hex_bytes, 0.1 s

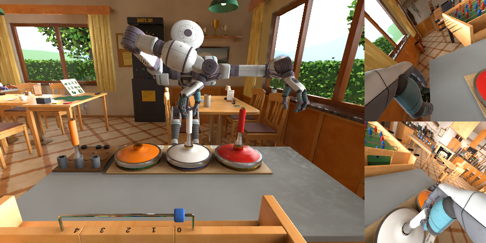R 41 223 885, 1 100 -1, -93 1 -37, 22, tips 20 38 153, 30 83 155, 6 78 154. L 607 202 945, 1 100 1, -35 -1 94, 50, tips 22 -23 153, 30 -93 154, 6 -93 154. Base. Camera 505, 0 29 96, 100 -1 0

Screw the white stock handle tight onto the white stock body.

80C7FD8038097FAA99F0180080080080080080080080080080080080080080080094F800800800800800800800800800800800800
